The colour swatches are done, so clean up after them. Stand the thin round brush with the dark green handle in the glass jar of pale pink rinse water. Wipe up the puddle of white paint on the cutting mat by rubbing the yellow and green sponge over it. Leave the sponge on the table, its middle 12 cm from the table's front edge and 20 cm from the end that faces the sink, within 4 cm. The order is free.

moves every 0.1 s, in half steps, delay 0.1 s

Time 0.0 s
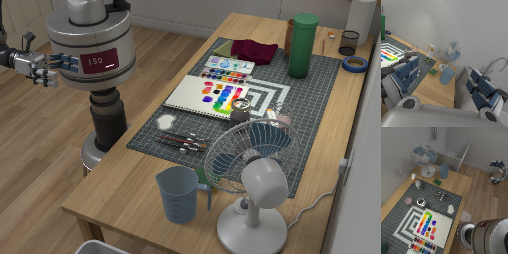C540 R400664516595513472475479405120e356583567

hold
R500504500
R500516500e500516500
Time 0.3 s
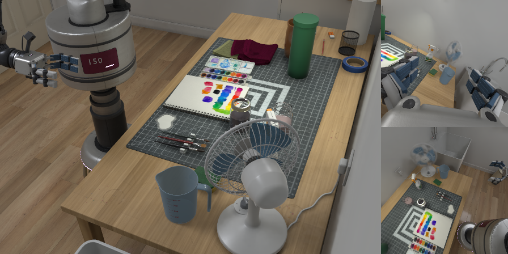C540 R400664516595513472475479405120e356583567

R500534500e500534500
R500548500e499548498
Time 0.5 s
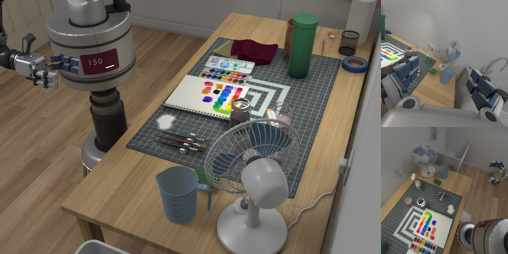C540 R400668516595513472475479405120e356586566

R500554500e497552497
R500550500e499550496
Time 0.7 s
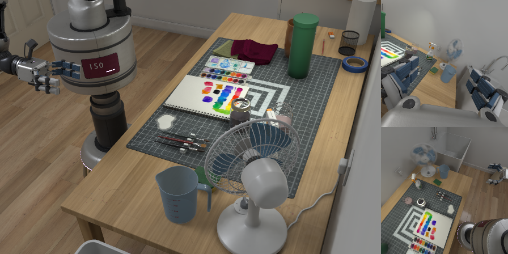C540 R400673516595513472475479405120e356592566

R500544500e500544500
R500544500e500544500
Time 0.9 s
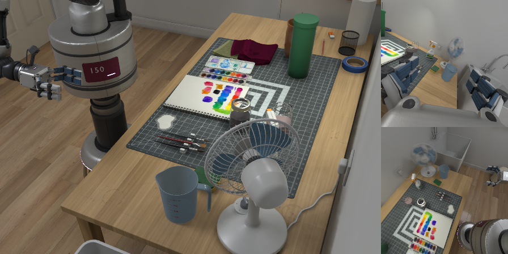C540 R400678516595513472475479405120e356597566

R500544500e500542500
R500542500e500542500
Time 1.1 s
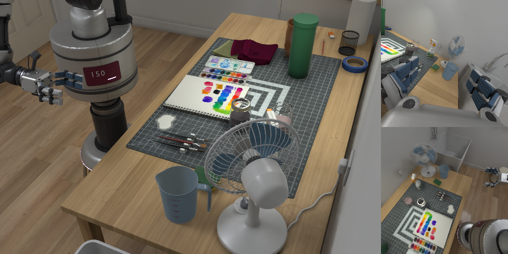C540 R400683516595513472475479405120e356601566

R500538500e501538502
R500530500e503534505
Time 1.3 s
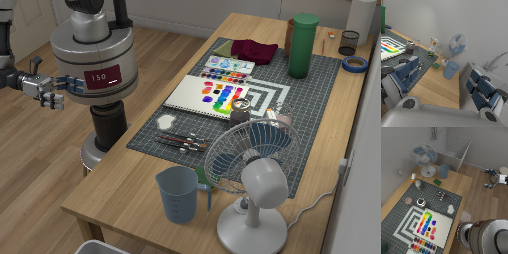C540 R400687516595513472475479405120e356605566

R500516500e503520505
hold
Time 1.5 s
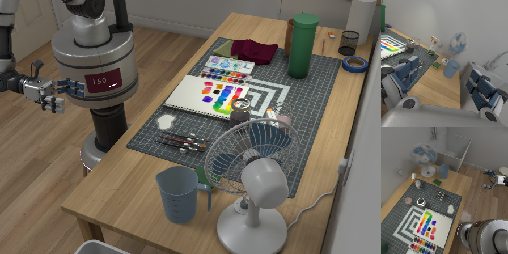C540 R400689516595513472475479405120e356608567

R500500500
hold
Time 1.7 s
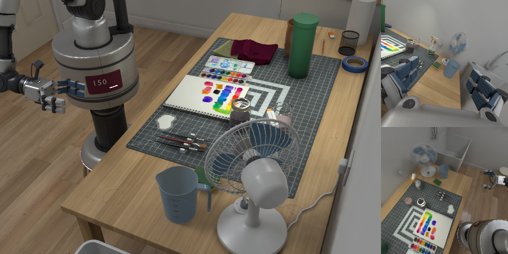C540 R400689516595513472475479405120e356608567

hold
hold
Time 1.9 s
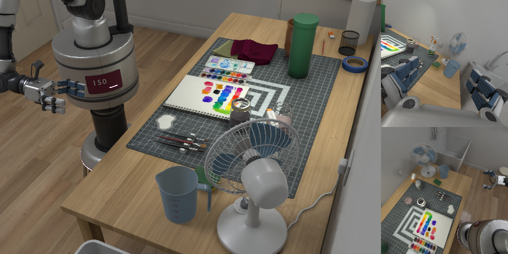C540 R400689516595513472475479405120e356608567

R509508504495500505460
R519516509489500511460
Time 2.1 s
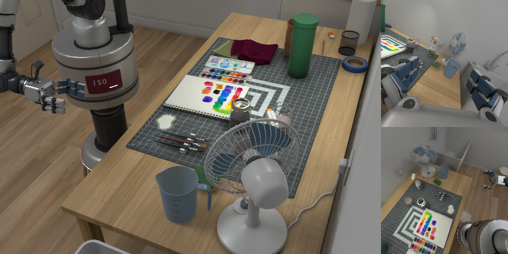C540 R400690516595514472475478406120e356608567

R538528517479496522460
R551538521471494532460
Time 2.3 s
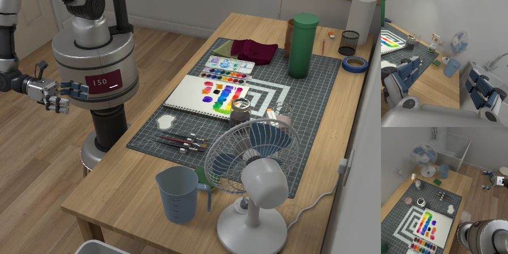C540 R404692517594518471478470407110e359606567

R565548526463488541460
R570552531459484546460
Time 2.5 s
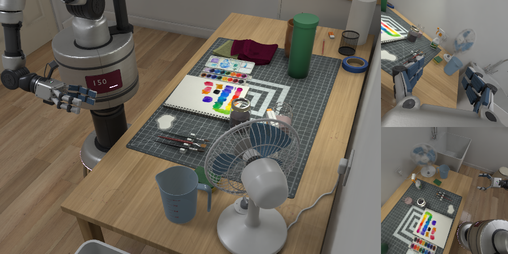C540 R410697520592528472486455412092e363603567

R570552531455478547460
R566546530457472547460
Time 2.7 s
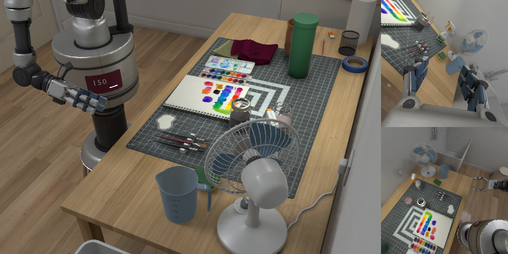C540 R418703523588538473501440420073e369601567

R564544529458466544460
R563544527460464544460
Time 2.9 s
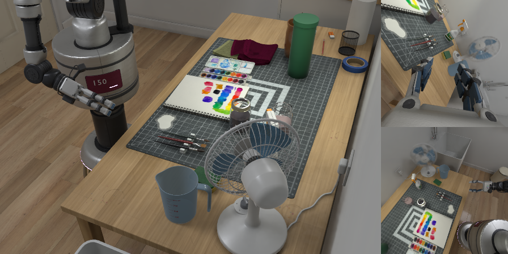C540 R424707526584548476520430431055e376598567

R561544527459460542461
R557540526461458539500
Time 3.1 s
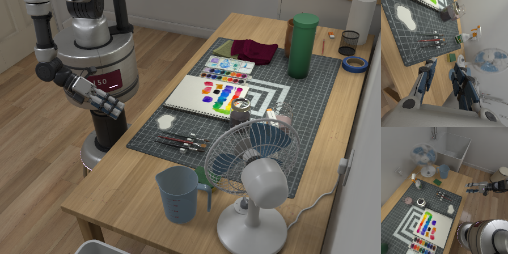C540 R431712529579558480540426446037e383597567

R555540527462456537500
R554538525462454537500
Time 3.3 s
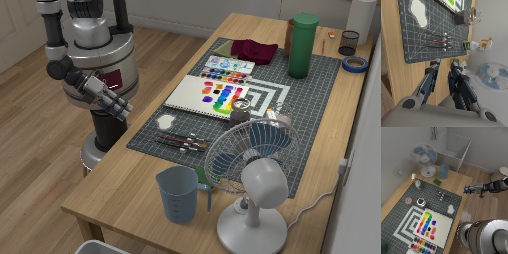C540 R437716532574565483557426464019e390596567

R554538523464452535500
R554536523465450532500
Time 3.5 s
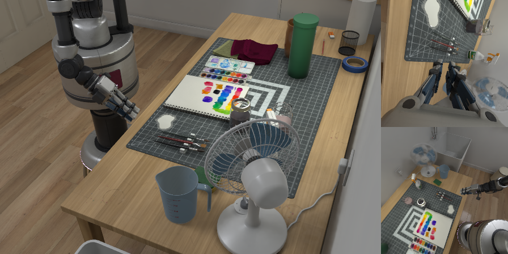C540 R442720534568572486571431485016e397595568

R554538523467448532500
R552536523467448532500
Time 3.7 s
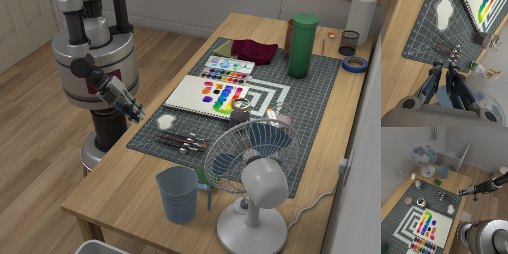C540 R448724536561578489579439507016e403596568

R551536521467446530500
R551536521468444529500
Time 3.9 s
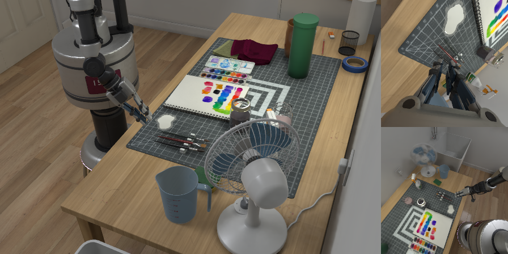C540 R453728539554583491582450529016e410597569

R551538521468444529500
R549538522470446529500
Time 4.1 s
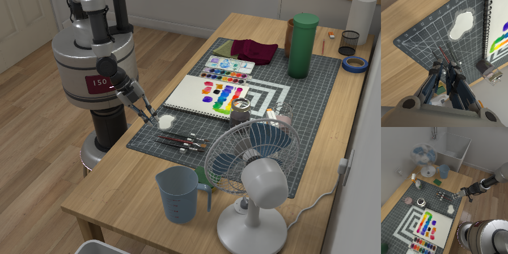C540 R459732541547588492578463551016e418598571

R549538520472446526500
R548540518472444526500
